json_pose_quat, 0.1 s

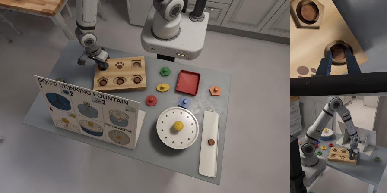R 347 -281 47, 0 1 -100, -18 -98 -1, 27. Base. Camera 720 103 761, -34 -14 -93, -28 96 -5
{"arm": {"position": [0.347, -0.281, 0.047], "rotation": [0.003, -0.996, 0.090, 0.002], "gripper": 0.027}, "base": [0.000, 0.000, 0.000]}

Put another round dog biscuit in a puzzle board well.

{"arm": {"position": [0.347, -0.281, 0.041], "rotation": [0.003, -0.996, 0.090, 0.001], "gripper": 0.026}}
